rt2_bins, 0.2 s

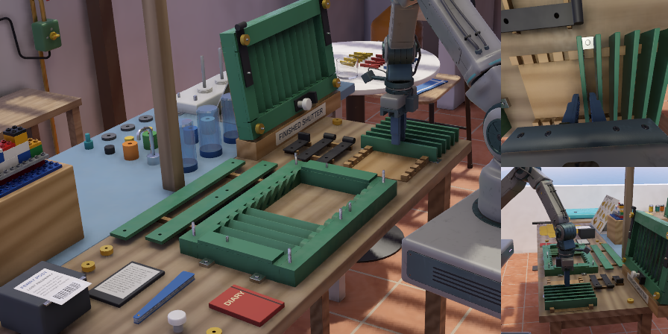R 524 -284 831, 0 0 -100, 17 -99 0, 18. Base. Camera -575 1304 1608, 66 -64 -40, -72 -69 -6

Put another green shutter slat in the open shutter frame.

0 128 128 122 128 128 128 214 128 128 128
